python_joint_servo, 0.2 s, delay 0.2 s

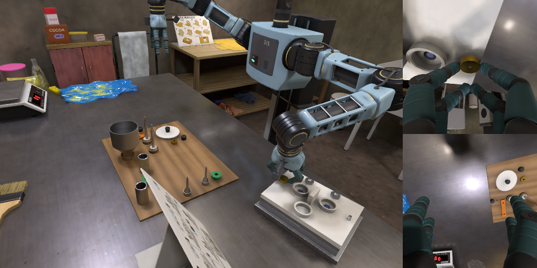R joints 124 30 -107 74 -63 99 132, 525 -170 334, 0 0 -100, 0 100 0, 112, tips 19 -66 131, 19 66 131, -19 66 131, -19 -66 131. L joints 87 100 -101 105 -78 97 -53, 266 464 88, -36 -23 -90, 54 -84 0, 25, tips 19 20 130, 19 -21 131, -19 -6 131, -19 8 131. Torso joints 676. Base. Camera 727 911 578, -30 -79 -53, -94 34 4
right.servo_j([2.156, 0.522, -1.869, 1.286, -1.093, 1.724, 2.296])
right.gripper.move(0.112)
right.move_thumb(0.019, -0.066, 0.131)
right.move_index(0.019, 0.066, 0.131)
right.move_middle(-0.019, 0.066, 0.131)
right.move_ring(-0.019, -0.066, 0.131)
left.servo_j([1.523, 1.753, -1.764, 1.830, -1.361, 1.690, -0.930])
left.gripper.move(0.025)
left.move_thumb(0.019, 0.020, 0.130)
left.move_index(0.019, -0.021, 0.131)
left.move_middle(-0.019, -0.006, 0.131)
left.move_ring(-0.019, 0.008, 0.131)
torso.move(0.676)
base.move(0.000, 0.000, 0.000)

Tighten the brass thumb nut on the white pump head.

right.servo_j([2.158, 0.523, -1.869, 1.290, -1.092, 1.724, 2.298])
left.servo_j([1.522, 1.752, -1.762, 1.825, -1.358, 1.690, -0.926])
left.gripper.move(0.042)
left.move_thumb(0.019, 0.029, 0.131)
left.move_index(0.019, -0.027, 0.131)
left.move_middle(-0.019, -0.027, 0.131)
left.move_ring(-0.019, 0.026, 0.131)
